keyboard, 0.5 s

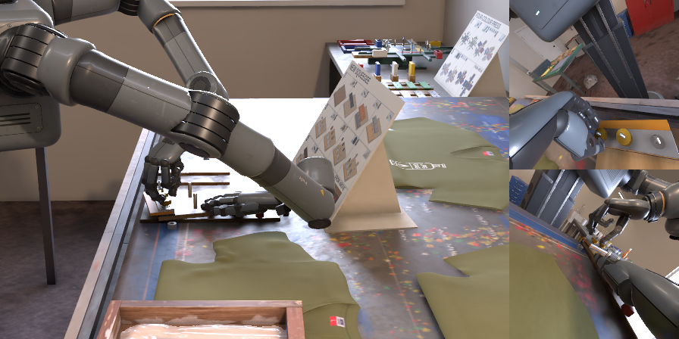R -27 681 1613, -26 95 18, -79 -32 53, 28, tips 58 103 74, 33 143 96, 6 153 101, -22 144 97. L -186 592 1634, -1 100 1, 66 0 75, 25, tips 17 -26 124, 25 -68 125, 6 -67 125, -13 -40 67. Base. Camera 657, 0 32 95, 100 0 0

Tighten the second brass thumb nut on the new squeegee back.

R> x1 L> w1 q22 x1
